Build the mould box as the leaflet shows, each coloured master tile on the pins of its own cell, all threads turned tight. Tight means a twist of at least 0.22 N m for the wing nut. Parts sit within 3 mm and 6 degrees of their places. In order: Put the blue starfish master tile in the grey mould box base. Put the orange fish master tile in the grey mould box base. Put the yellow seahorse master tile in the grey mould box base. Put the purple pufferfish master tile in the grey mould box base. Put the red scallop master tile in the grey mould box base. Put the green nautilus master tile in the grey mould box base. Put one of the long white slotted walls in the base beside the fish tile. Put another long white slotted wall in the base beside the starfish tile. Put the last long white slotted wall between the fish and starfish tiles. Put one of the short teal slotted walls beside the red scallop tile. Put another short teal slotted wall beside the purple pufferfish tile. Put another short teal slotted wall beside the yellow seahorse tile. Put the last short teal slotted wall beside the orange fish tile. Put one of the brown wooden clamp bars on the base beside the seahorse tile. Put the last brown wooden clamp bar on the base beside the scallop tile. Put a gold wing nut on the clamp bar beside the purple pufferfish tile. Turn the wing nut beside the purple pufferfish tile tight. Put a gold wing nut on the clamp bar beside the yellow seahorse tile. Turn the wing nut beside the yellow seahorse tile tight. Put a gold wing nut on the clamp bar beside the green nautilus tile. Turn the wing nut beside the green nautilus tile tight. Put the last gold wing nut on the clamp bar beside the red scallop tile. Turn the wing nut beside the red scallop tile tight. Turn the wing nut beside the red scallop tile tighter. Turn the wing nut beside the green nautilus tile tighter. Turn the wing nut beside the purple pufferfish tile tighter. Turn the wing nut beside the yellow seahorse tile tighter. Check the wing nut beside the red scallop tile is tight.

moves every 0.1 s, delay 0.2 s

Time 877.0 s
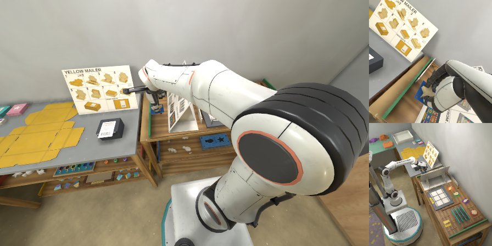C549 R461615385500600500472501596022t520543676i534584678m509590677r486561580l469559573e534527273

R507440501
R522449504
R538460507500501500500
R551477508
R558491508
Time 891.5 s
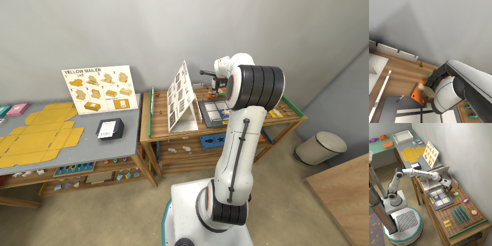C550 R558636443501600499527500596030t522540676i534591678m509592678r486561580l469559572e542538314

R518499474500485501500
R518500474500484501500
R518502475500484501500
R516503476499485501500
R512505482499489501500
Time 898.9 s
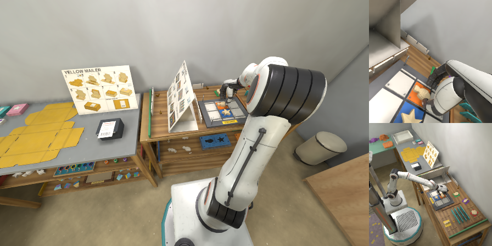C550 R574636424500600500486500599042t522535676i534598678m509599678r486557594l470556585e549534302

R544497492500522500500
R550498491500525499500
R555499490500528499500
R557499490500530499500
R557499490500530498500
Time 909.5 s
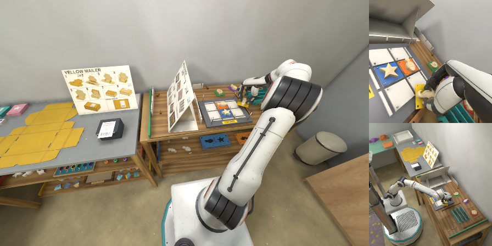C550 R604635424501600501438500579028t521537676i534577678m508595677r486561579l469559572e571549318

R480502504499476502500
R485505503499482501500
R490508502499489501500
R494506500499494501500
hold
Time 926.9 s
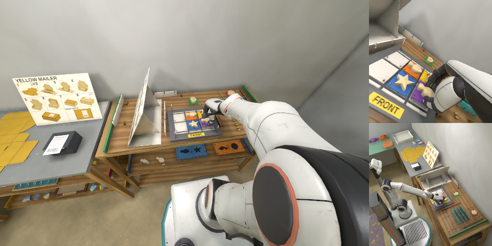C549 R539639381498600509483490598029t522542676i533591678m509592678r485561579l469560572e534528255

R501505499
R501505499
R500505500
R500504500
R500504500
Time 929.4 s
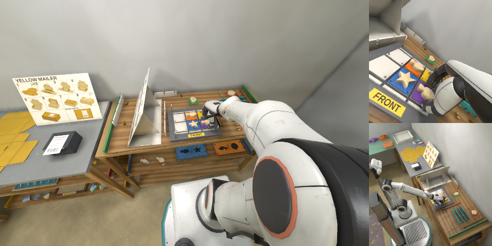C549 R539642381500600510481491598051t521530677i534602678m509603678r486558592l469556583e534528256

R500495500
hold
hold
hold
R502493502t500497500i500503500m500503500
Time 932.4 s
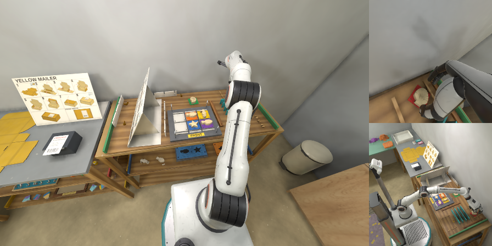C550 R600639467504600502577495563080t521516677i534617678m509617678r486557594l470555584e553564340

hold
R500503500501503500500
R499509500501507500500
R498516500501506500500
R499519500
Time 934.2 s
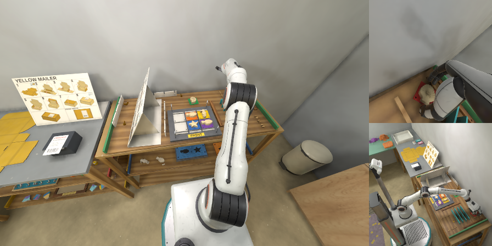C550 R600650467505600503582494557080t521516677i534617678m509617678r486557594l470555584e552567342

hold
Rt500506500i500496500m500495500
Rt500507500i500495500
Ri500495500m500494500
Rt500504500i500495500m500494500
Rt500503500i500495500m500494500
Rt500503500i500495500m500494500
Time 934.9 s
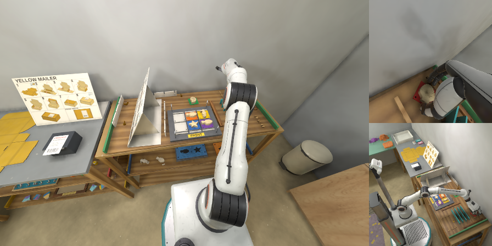C550 R600650467505600503582494557069t522522677i534612678m509612678r486557594l470555584e552567342

Rt500503500i500495500m500494500
Rt500504500i500495500m500499500
Rt500499500i500495500
Rt500502500i500499500m500497499
Rt500510499i499496499m500493498r500500498l500501498
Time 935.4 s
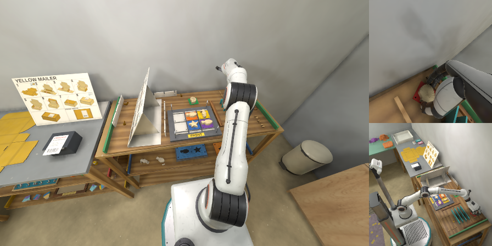C550 R600650467505600503582494557058t522525677i534604678m509605679r486557594l470555584e552567342

Rt501518497i499493498m500491497r500500496l501501496
Rt501520496i499492498m499491497r500500496
Rt501520497i499491499m499490498r500500496l501501496
Rt501519497r500500496l501501497
Rr500501496l501501497
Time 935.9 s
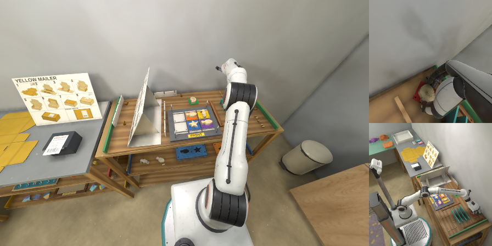C550 R600650467505600503582494557055t522527676i534603678m509603678r486557590l470556580e552567342

Rr500501496l500501497
R500497499
R500489499i499491498r500501496l500501497
R500479499
R500470499t500518497i500493499m500486496r500501497l500501497
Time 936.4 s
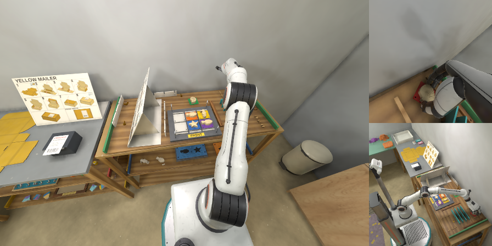C550 R600648467505600504582494557051t522529676i533600678m508602678r486558584l470558576e552567342

R498461497500499500500
R493456494500498500500r499502498
R485457489500496500500
R472467480500492500500
R461479473500488500500
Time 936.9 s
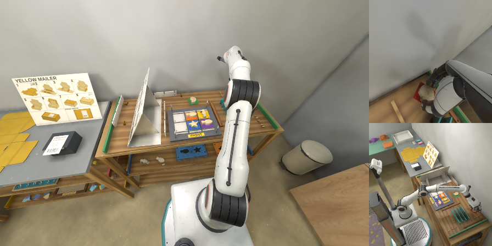C550 R598630465505600504581494558049t522530676i534598678m508603679r486560580l469559572e551562339

R454489468500486500500
R451497465499485500500
R451500465499486500500
R450500465499485501500
R450500465499485501500
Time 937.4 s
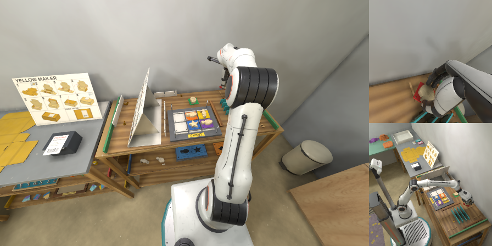C550 R575623450505600505564492576049t522530676i534598678m508603679r486560580l469559572e543542319

R452500466499486501500
R452500466498485501500
R452499466498485501500
R451499466499485502500
R452500466499485502500
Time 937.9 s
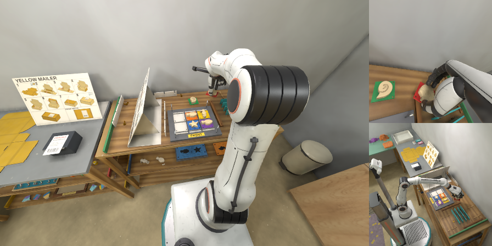C550 R548623431504600506540492591049t522530676i534598678m508603679r486560580l469559572e537531297

R452500466499485501500
R451500466498485501500
R451500467498486501500
R451500466499485502500
R451501466499485502500
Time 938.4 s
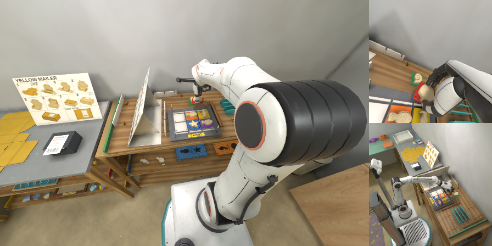C550 R521623412503600507513493599049t522530676i534598678m508603679r486560580l469559572e535527279

R454505469498486501500
R461514474498488501500
R470522480499491502500
R482528487499494502500
R490529494m500485495r500501499
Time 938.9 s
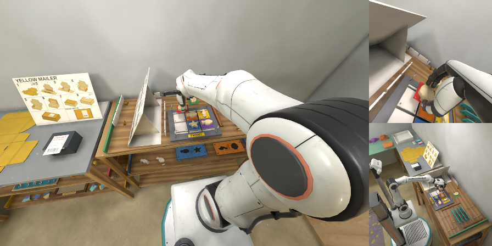C549 R498627396501600507488493599049t522530676i534598678m508603679r486560580l469559572e537526269

R496523498499499501500
R499515499
R501507499
hold
hold
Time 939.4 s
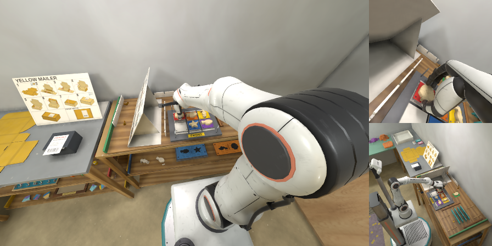C550 R494639393500600506484494599049t522530676i534598678m509603679r486561579l469559572e536526273

R500499500
hold
R501500499500501500500
R502501499499502499500
R501503499499502499500
R501504500
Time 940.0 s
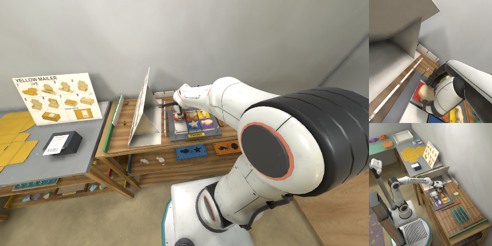C550 R494640393500600506485494599049t522530676i534598678m509603679r486561579l469559572e536526273

R501504499
R501504499
R501506499
R501508500
hold
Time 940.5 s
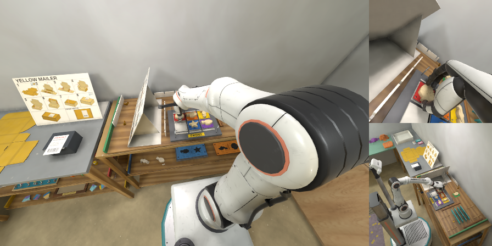C549 R494641393501600506486494599049t521530677i534598678m509602679r486561579l469559572e535527274

Ri499496499
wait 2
R501504499
R501501499
R500501499499499500500
R500501499500499500500
R500501500
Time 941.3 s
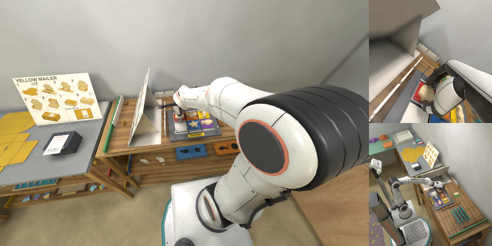C549 R494641393501600506486495599049t521530677i534598678m508602679r486561579l469559572e535527274

hold
hold
R499501500
R499501499
hold
R501501499
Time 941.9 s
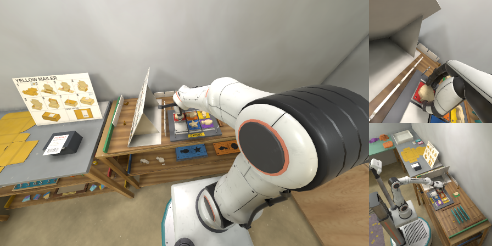C549 R494641393501600506485494599049t521529677i534597678m508602679r486561579l469559572e535527274

R502501498
R502501499
Ri499493498m500487496
R502501500
R502501501
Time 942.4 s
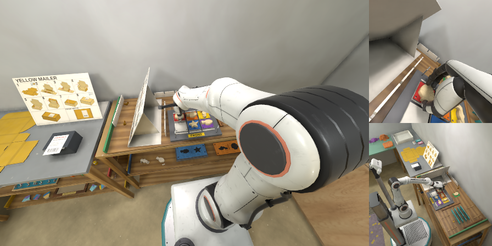C549 R494641393501600506485494599049t521530677i534598678m509602679r486561579l469559572e535527274

R501501501
R500501501
R500503500
R500506499
R500507499
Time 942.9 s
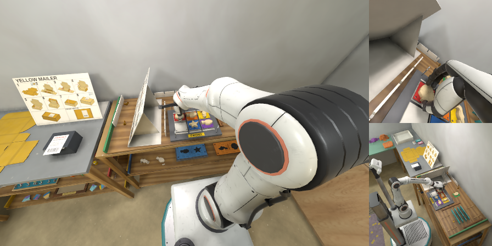C549 R494641393501600506485494599049t521529677i534597677m509602679r486561579l469559572e535527274

R500507499
hold
hold
R501503499
R501501499498499500500
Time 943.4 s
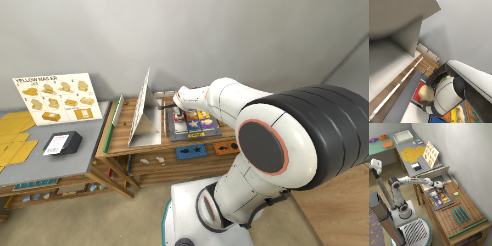C549 R494642393501600507485493599049t521529677i534597677m508602678r486561579l469559572e535527274

R500501500498498500500
R500501501499497500500
R501501501
hold
R501501501
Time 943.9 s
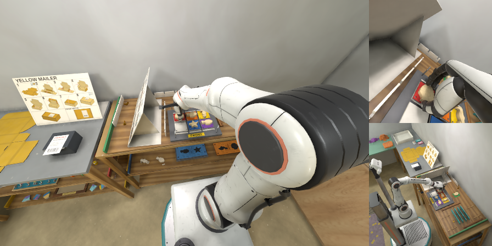C549 R494642393501600506482494598049t522529677i534597677m508601678r486561579l469559572e535527274

R500501502
Rt500520496i499495499m500489497
R499501501
R498501500
R498501499
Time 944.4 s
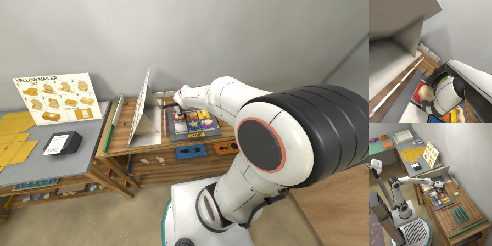C549 R494642394501600506482495598049t522528677i534597677m508601678r486561579l469559572e535527275

R499501498
R501501498
R502501499
R502501499
R502501500
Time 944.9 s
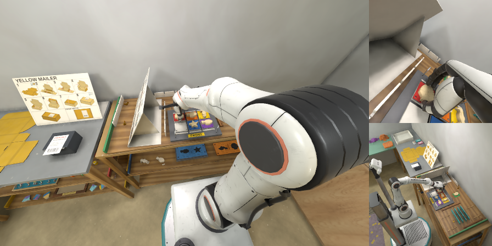C549 R493642393501600506482494598049t522529677i534598677m508602679r486561579l469559572e535527274

R502502501
R501504501
R500505500
R500506500
R500507500t499520496
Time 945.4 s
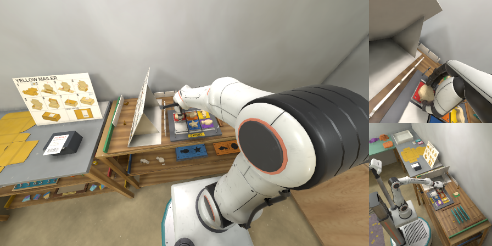C549 R494642393501600506482494598049t522529677i534597677m508602679r486561579l469559572e535527275

hold
R500507500
hold
hold
R500503500
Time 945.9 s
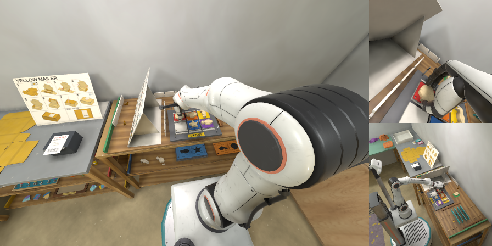C549 R494642394501600506482494598049t521529677i534597677m508601678r486561579l469559572e535527275

R500498500
R500494500
R500491500
hold
hold
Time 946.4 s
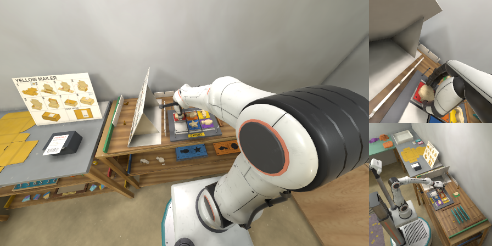C550 R494640393501600506482495598049t520530676i534598677m508602679r486561579l469559572e535527274

R501499499
hold
hold
R501502498500503500500
R501503496501506499500
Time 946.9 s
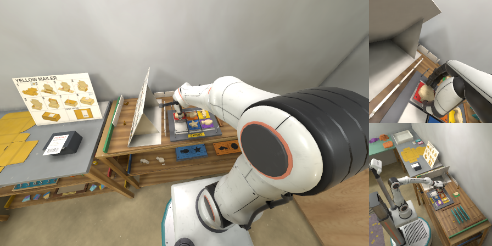C550 R494639393501600506482495598049t520530676i534598677m508602679r486561579l469559572e535526273

R501503497
R500503499501501500500
R501505500
R501505500
R501506499
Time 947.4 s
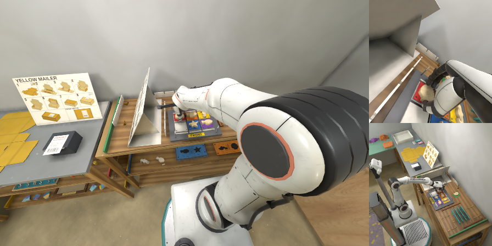C550 R494641392502600507487494599049t520530676i534598677m508602679r486561579l469559572e535526273

R501507499
R501507499
Rt503518497m500487496
hold
hold
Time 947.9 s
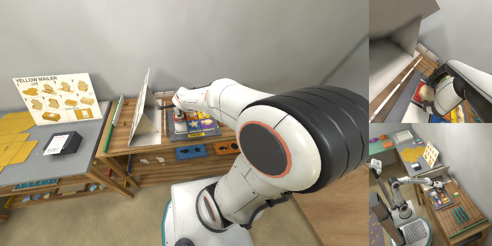C549 R494642393501600508487492599049t520530676i534598677m508602679r486561579l469559572e535527274

R501503499
R501501499
R501500499499499500500
R500500499
hold
hold
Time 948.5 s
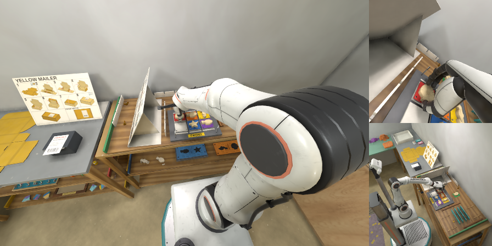C550 R494641393502600507486493599049t520530676i534598677m508603679r486561579l469559572e535527274

R500500500
hold
R500500499
R500500498
hold
R501501498
R502501499
hold
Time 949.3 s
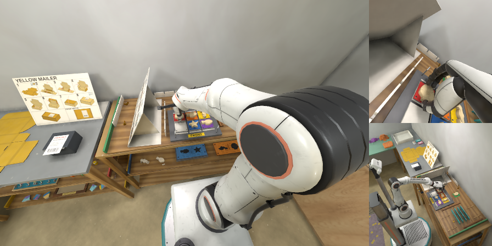C550 R493641392502600507486493599049t520531676i534599678m509603679r486561579l469559572e535527273

R502500500
hold
R501501501
hold
R500503500
R500505499
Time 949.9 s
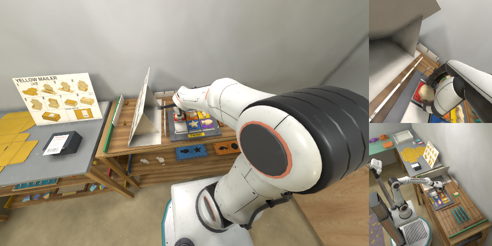C549 R494641393502600507486493599049t521530676i534598677m509603679r486561579l469559572e535527274

R501506499
R501507499
hold
hold
R500503499
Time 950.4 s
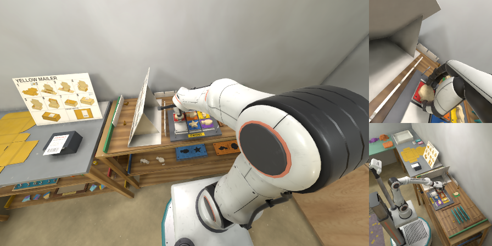C549 R494642393501600508486492599049t521530677i534598677m509602679r486561579l469559572e535527274

R500500499498499500500
R500500500498498500500
R501500501499497500500
R501501501500497500500
R501501500
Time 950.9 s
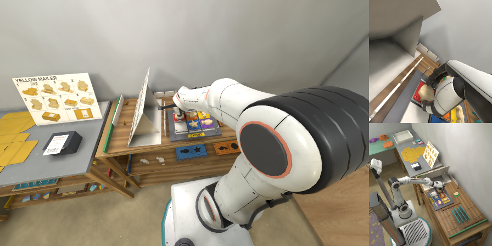C549 R494642393501600507484493599049t521530677i534598677m508602679r486561579l469559572e535527274

R501501501
hold
R500501501
R499501501
R498501500
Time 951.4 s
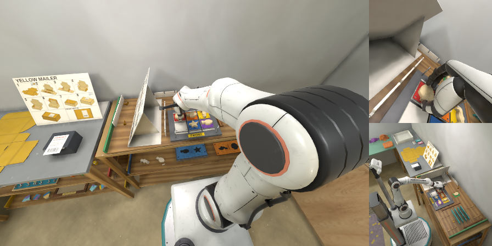C549 R494642393501600507482493598049t522529677i534598677m508602679r486561579l469559572e535527274

R498501499
R499501498
R500501498
R501501498
R502501499499500500500
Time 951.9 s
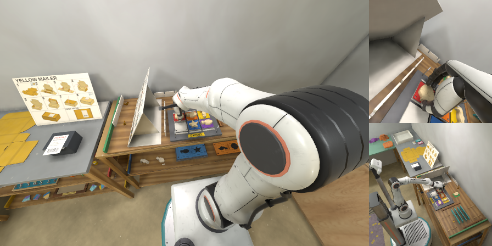C549 R493642393501600507482493598049t522530677i534598677m508602679r486561579l469559572e535527274

R503501500
R502501501
R501503500
R499504500
R499505500t499519496
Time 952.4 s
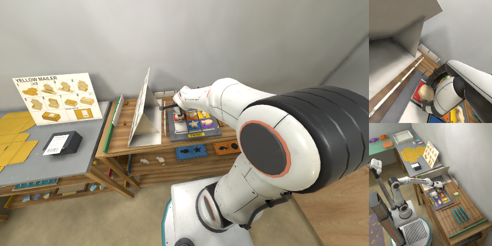C549 R494642393501600507482493598049t522530677i534598677m509602679r486561579l469559572e535527274

R500506499
R500506499
hold
hold
Rt500510499i500498500m500494499
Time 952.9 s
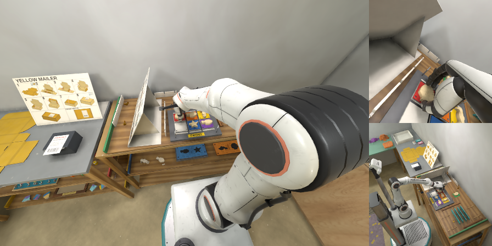C549 R494642393501600508482492598049t522529677i534597677m508602678r486561579l469559572e535527274

Rt500501500i500501500m500499500
Rt500499500m500501500
Rt500499500i500502500m500502500
Rt500499500i500504501m500504501
Rt500499500i500505501m500504501
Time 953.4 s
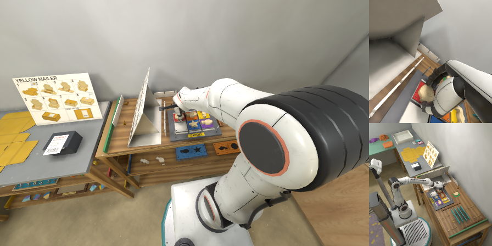C549 R494642393501600508482492598052t522526677i533597677m508601678r486561579l469559572e535527274

Rt500493499i500515501m500510500r500498505l501498505
Rt500490499i501521501m500510499l500498505
Rt500494500i501520501r500498510l501497508
Rt500499500i500506500l500499505
Ri500497500m501500500r500500505l500500504
